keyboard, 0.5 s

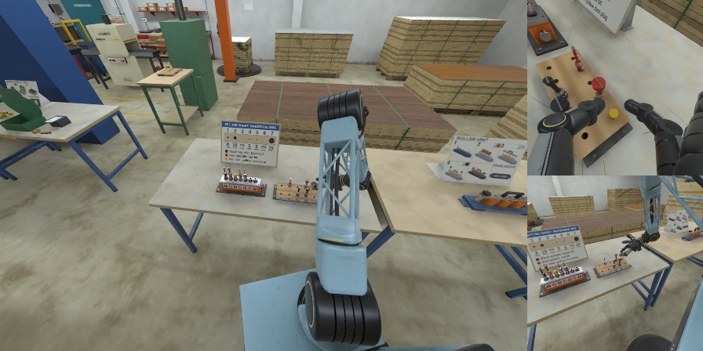R 330 801 745, -50 66 56, 72 -5 70, 30, tips 0 -28 176, 30 125 157, 0 25 178, -30 125 157. Camera 908, 0 71 71, 100 0 0

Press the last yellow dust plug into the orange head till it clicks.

> d3 f18
